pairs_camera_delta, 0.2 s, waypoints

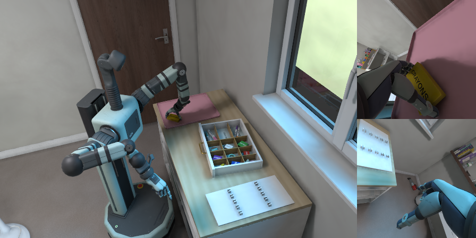R -76 337 1279, 10 79 60, 81 29 -51, 61, tips 13 -11 103, 12 90 104, 5 37 62, -8 34 55. L -33 -10 2116, 9 79 60, 85 25 -46, 81, tips 13 21 98, 18 -96 100, 4 -92 104, -10 -93 101. Base. Camera 2025, -9 -79 -60

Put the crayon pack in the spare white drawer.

R: position x=+0 y=+0 z=+0 grip=-1 thumb thumb_x=+0 thumb_y=+0 thumb_z=+0 index index_x=+0 index_y=+0 index_z=+0 middle middle_x=+0 middle_y=+0 middle_z=+0 ring ring_x=+0 ring_y=+1 ring_z=+0 | L: position x=+0 y=+0 z=+0 rotation rx=+0.0 ry=-0.7 rz=+0.0 thumb thumb_x=+0 thumb_y=-10 thumb_z=+3 index index_x=-1 index_y=+4 index_z=+2 middle middle_x=+0 middle_y=+0 middle_z=+0 ring ring_x=+0 ring_y=+1 ring_z=+0 | base forward=+0 left=+0 turn_left=+0.0
